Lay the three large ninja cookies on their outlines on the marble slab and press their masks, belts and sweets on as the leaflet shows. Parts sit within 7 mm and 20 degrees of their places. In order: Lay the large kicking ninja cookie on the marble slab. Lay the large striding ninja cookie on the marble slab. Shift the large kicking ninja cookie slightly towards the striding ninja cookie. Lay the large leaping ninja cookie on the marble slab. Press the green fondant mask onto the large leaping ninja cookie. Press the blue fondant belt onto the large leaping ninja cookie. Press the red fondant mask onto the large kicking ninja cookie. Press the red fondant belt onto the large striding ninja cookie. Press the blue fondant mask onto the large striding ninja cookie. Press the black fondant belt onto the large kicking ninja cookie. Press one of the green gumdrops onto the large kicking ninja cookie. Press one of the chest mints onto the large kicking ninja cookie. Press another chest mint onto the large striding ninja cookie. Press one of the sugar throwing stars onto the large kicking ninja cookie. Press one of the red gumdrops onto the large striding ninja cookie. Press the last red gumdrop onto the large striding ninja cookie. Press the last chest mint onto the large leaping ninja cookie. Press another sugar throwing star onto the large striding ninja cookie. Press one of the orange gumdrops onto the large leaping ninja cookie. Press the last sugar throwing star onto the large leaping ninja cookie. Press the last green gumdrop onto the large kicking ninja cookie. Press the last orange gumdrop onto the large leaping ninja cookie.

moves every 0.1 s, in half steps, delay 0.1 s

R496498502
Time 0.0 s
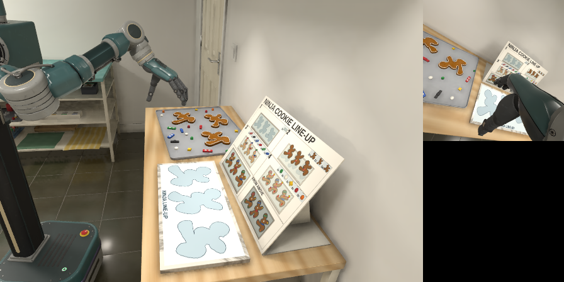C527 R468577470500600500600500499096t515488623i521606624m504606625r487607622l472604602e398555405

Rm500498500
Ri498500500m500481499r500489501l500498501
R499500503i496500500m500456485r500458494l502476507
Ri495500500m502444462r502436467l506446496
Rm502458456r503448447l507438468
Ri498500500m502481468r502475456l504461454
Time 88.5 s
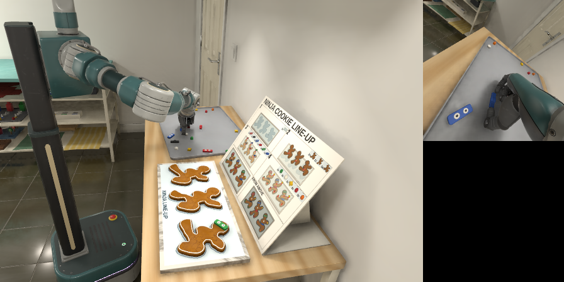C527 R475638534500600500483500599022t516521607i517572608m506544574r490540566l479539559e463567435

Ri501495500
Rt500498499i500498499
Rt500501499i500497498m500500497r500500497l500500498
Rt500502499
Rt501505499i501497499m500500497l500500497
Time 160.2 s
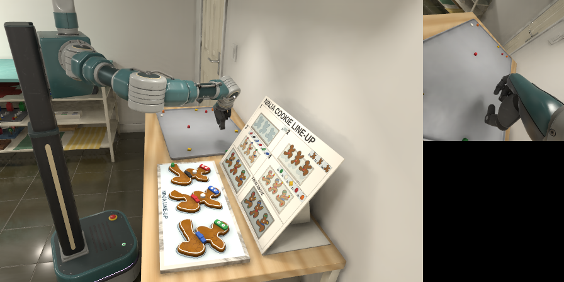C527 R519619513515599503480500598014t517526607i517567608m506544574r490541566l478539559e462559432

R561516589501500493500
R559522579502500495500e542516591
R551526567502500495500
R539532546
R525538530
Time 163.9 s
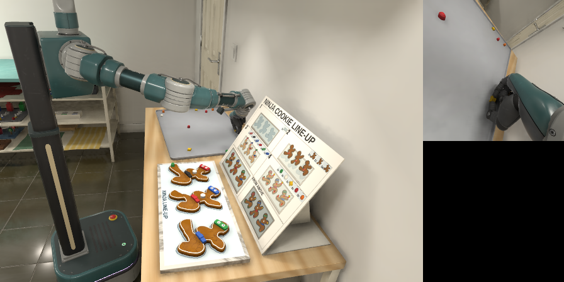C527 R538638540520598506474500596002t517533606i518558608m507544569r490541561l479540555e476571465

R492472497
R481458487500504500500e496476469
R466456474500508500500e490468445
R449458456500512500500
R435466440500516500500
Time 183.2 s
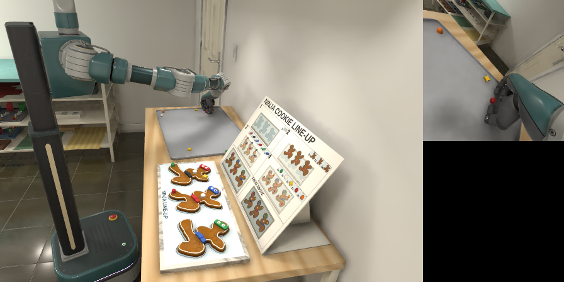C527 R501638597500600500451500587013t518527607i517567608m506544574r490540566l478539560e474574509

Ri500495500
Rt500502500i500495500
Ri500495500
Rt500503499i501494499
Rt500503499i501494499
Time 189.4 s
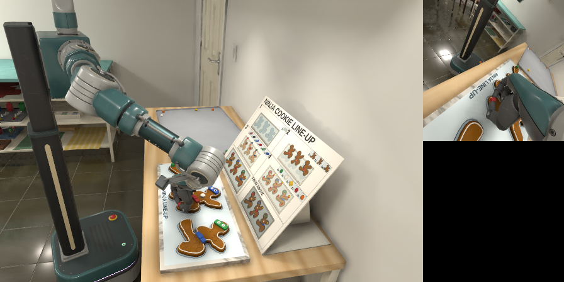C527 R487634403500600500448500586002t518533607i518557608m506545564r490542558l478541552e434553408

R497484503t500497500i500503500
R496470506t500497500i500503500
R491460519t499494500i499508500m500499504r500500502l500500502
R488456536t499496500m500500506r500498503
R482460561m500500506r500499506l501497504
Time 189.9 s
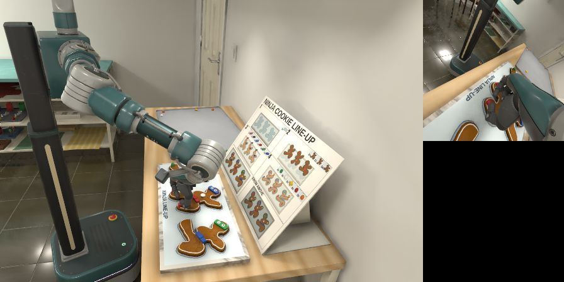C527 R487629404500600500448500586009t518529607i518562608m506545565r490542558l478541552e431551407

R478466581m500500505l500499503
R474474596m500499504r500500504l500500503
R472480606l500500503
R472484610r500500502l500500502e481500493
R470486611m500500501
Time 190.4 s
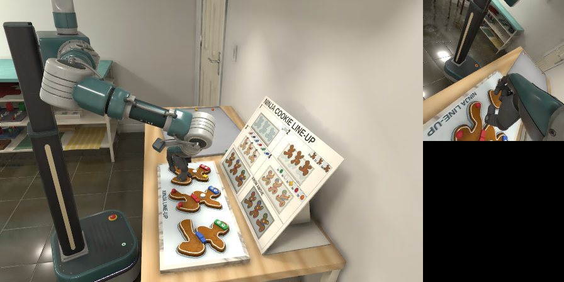C527 R481621425500600499448501586014t517526607i518567608m506543573r490540565l478540558e421547403

R472490610l501500501
R469492609
R470494611503502501500
R470494611l500499500
R472496610
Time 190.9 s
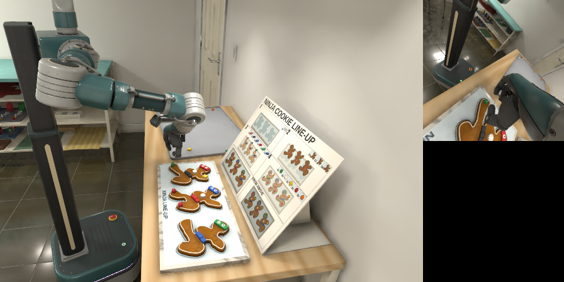C527 R475618453500600500449500586014t517526607i518567608m506543574r490540566l479540559e420547403

R472496610
R472498610500502500500
R470498611
R469498609
R469500609
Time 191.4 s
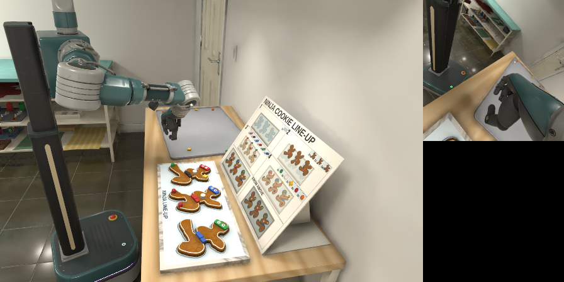C527 R468618482500600499450500586014t517526607i518567608m506543574r490540566l479539559e429549406

R471500608
R471502608
R472502610
R470502611
R469502609
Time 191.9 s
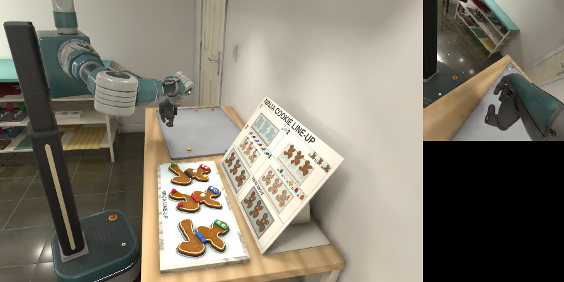C527 R461618510500600500450500586014t517526607i518567608m506543574r490540566l479539559e447557417

R470502606e570524575
R471504608
R471506608499502498500
R469510609
R470510606
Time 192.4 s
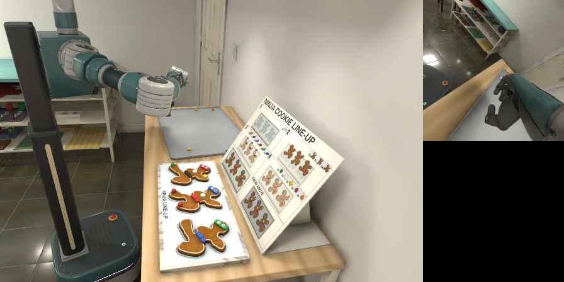C527 R454619538500600500450500587014t517526607i518567608m506543574r490540566l479539559e466564439

R470512606
R470516602e533518599
R474520591
R479524578502502499500
R483530559
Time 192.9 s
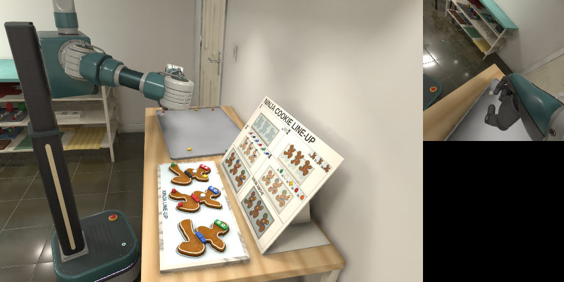C527 R447623565500600499450501587014t517526607i518567608m506543574r490540566l479539559e476570466

R485534540
R492534521
R494528507
R498514501
hold
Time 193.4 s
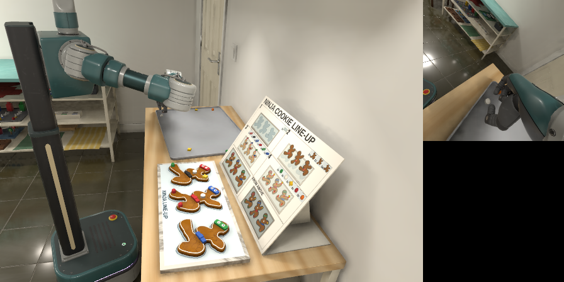C527 R445632575500600500451500587014t517526607i518567608m506543574r490540566l479539559e477575476

R498500501
hold
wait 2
R495508504
R494518507
R494524507
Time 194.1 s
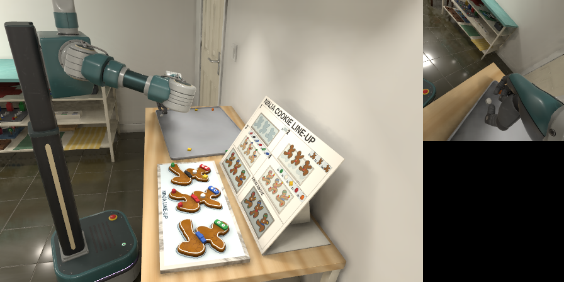C527 R445633575500600500451500587014t517526607i518567608m506543574r490540566l479539559e477576476

R496522506
R497518503
R498514501
hold
hold
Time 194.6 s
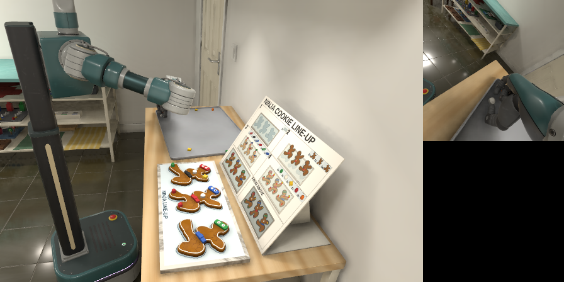C527 R445638576500600500451500587014t517526607i518567608m506543574r490540566l479539559e476579477

hold
R496500500t500505500i500494500
hold
hold
R497500499t500502500i501494500
Rt500502500i501494500
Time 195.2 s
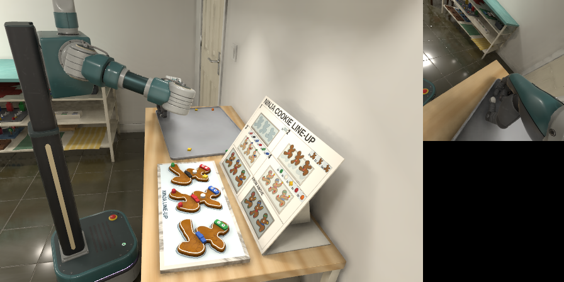C527 R445638576500600500451500587006t517531607i518562608m506543574r490540566l479539559e476579477

Ri501494500
Rt500499499i500499499
Rt501502498i501497497m500500498r500500498l500500499
Rt501503498m500500497r500500497l501500497
Rt501504498i501496498m500500497
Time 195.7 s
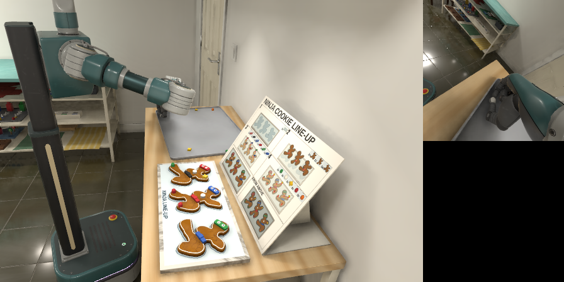C527 R445638576500600500451500587004t518531606i519557608m506543573r490540565l479539559e476579477

Rt500503499m500500497r500500497l501501497
Rm500500497r500500497l501500498
Ri500495498m500500497l500500498
Rm500500497r500500497l500500498
hold
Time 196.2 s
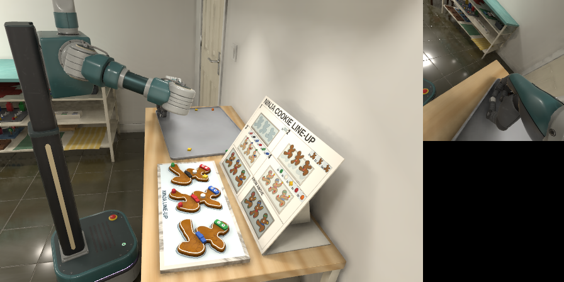C527 R445638576500600500451500587003t518533606i519558608m506544568r490540561l479539555e476579477

Rm500500497r500501498l500501499
R498494501
R499480498
R506468489500506500500m500501499r499501499l500501499
R518464472500514500500e503472459
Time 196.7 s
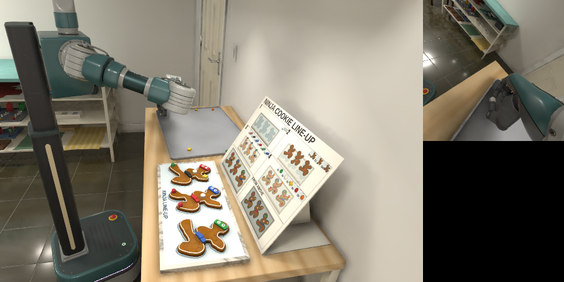C527 R445636575500600500451500587003t518533606i518558608m506544565r490541559l479540553e476578477

R531466453500524500500
R545470435500534500500
R552476421500540500500
R556480412500544500500
R556484406497546499500
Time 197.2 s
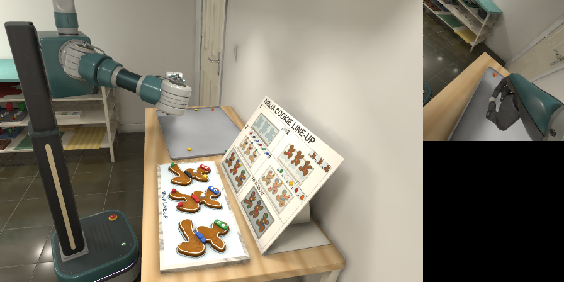C527 R456628560500600501477499597003t518533606i518558608m506545565r490542558l478541552e474572459

R557486403497548499500
R557488403498548501500
R554490402500548500500
R551492401499548498500
R550492399497548499500
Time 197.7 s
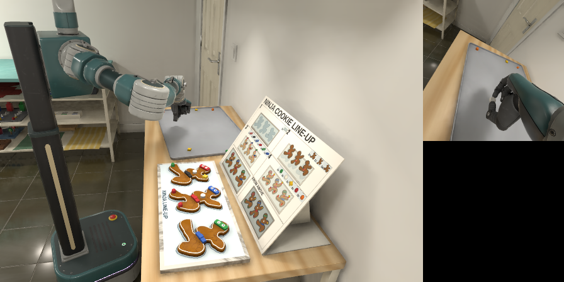C527 R471625534500600501519499598003t518533606i518558608m506545565r490542558l478541552e461565432

R548492399498548501500
R547492397500550500500
R544494396499550498500
R542494397497548499500
R541494397497548499500e431472457
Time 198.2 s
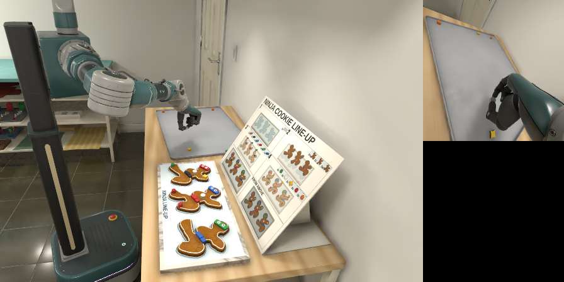C527 R483623507500600500560500580003t518533606i518558608m506545565r490542558l478541552e442555413

R539496394500550500500e430476464
R538496392500550500500e432480468
R535496391498550501500e439476473
R534496392497550499500e447480481
R529498392497550499500e451484485
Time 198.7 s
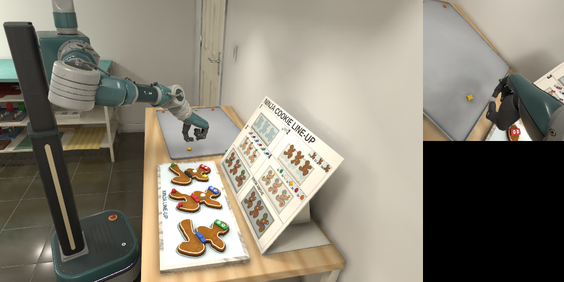C527 R493622478499600500588500547003t518533606i518558608m506545565r490542558l478541552e425549405

R528498390499548498500e455486488
R527498391499548498500e460490490
R526498389500550500500e465492492
R522500391498550501500e476496496
R521500389498550501500e478498495
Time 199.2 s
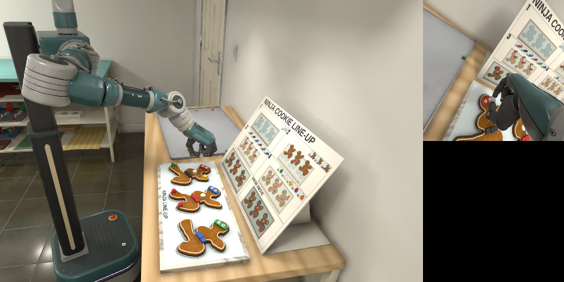C527 R501622449500600501600500504003t518533606i518558608m506545565r490542558l478541552e414545402

R519500390497548499500
R517502389497548499500
R514502388497548499500
R511502387500548500500
R510504388500548500500e504508500
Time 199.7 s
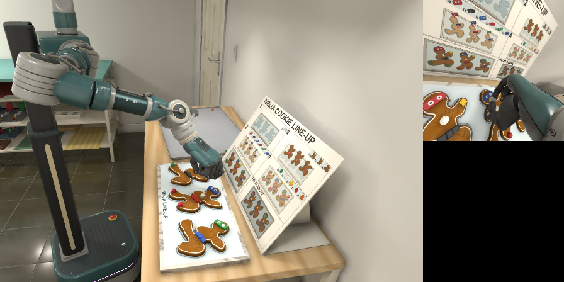C527 R505623420500600500592500461003t518533606i518558608m506545565r490542558l478541552e409544401

R508506388497548499500e509514500
R506508394497546499500
R505510401498544501500
R502512409498540501500
R501516422499534498500t498502499i501494497r500501499
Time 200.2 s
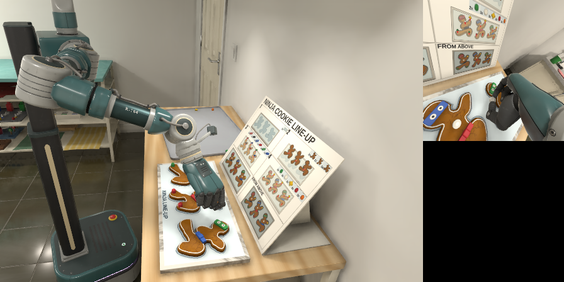C527 R507625391499600500569501427003t518533606i518558608m506545565r490542558l478541552e411546401

R500518434499528498500
R499522450498520501500
R500526467498514501500
R499526483
R497522495499504498500
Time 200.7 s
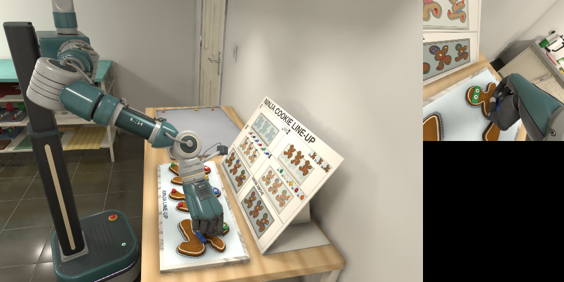C527 R507631377500600500553501415003t516533607i518558609m506545565r490542557l478541552e416548402

R497514499
hold
hold
R499500503t501501499i501496498
R499498503t500500499i500499499
Rt500499500i500501500
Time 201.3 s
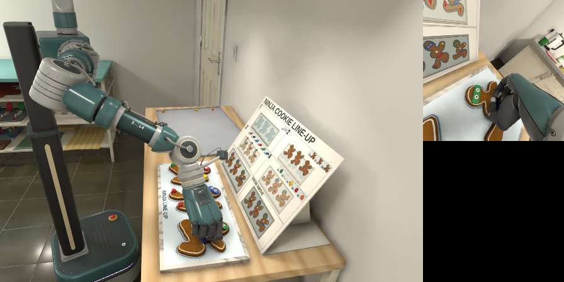C527 R507634377500600500552500415003t516533606i518558608m506545565r490542557l478541552e418548402

R499494503t500498500i500501500
R497482503t500498500i500502500
R497470508t500497501i500502500
R496460524500496500500t500495500i499507499m500500502r500499501l500500501
R492458545500494500500i499507499m500499505r500500502l500500503
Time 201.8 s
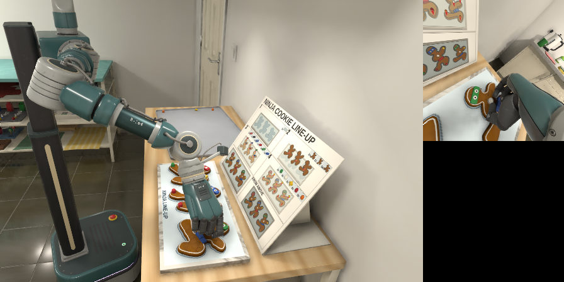C527 R507630377500600500552500415008t516530607i518561608m506545565r490542557l478541552e417547402

R492462572500490500500m500499507r500498506l500499503e480496496
R490470593500486500500t501500500m500500506e488502497
R488478607501484502500m500500504r500500504l500500502e488502497
R487482614501482502500m500500503r500500502l500500502
R488486618500482500500r500500502
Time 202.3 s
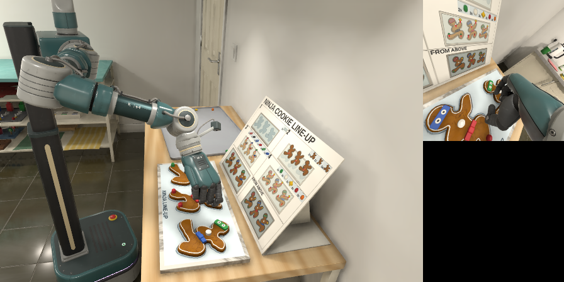C527 R505621399500600500561500421014t517527607i517567608m506544573r490541563l478540556e411546401

R488488618500482500500r500500502l500500502
R487490619501482502500r500500502
R487492619501482502500l501500501
R487494619500482500500
R486496617500482500500e540518510
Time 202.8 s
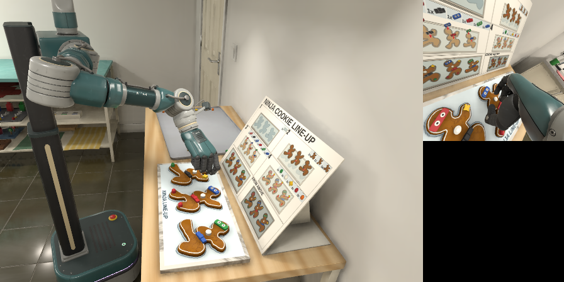C527 R502619429500600500573500432013t517527607i517567608m506543574r490540566l478540558e415546402

R486496617501482502500l500499501
R487496619501482502500
R487496619500482500500
R487498619500482500500
R487498619500484500500l501500500
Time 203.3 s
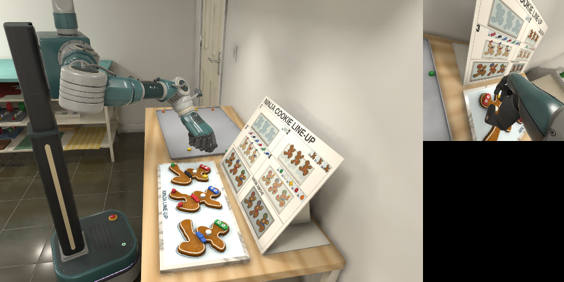C527 R499618460500600499583499445013t517527607i517567608m506543574r490540566l478539559e429551406

R487498619503484501500
R486500617501482502500
R486500617500482500500
R486500617500482500500e578520568
R486500617500482500500
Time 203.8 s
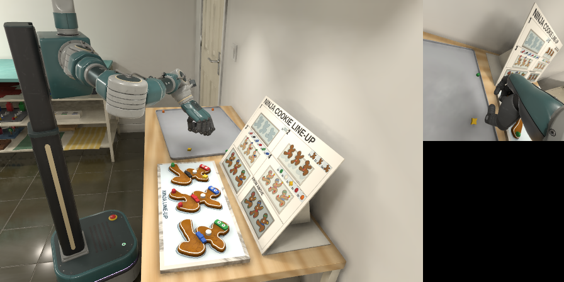C527 R496618490500600500591500458013t517527607i517567608m506543574r490540566l479539559e450558419

R488498616500482500500
R486502617500482500500
R486502617502482499500
R484502618502482499500
R486502617500482500500e544512601
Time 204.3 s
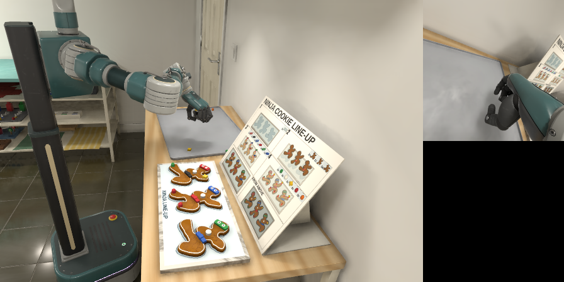C527 R494618521500600500596500473013t517527607i517567608m506543574r490540566l479539559e468564442

R486502617500482500500
R486502617502482499500
R483504616502482499500
R485506615500484500500
R486508617500484500500e510506601
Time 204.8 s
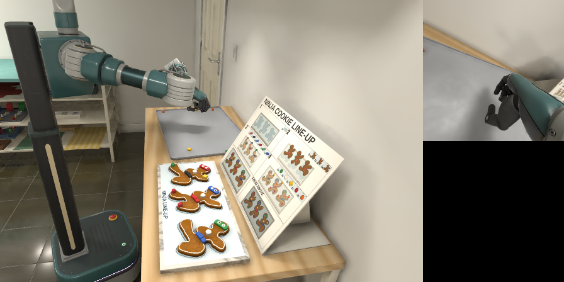C527 R491619551500600500599500489013t517527607i517567608m506543574r490540566l479539559e477568469

R486508617502482499500e503502598
R486508617502482499500e496504597
R485512615502482499500e489508595
R486516612502482499500e484508593
R487520601502484499500
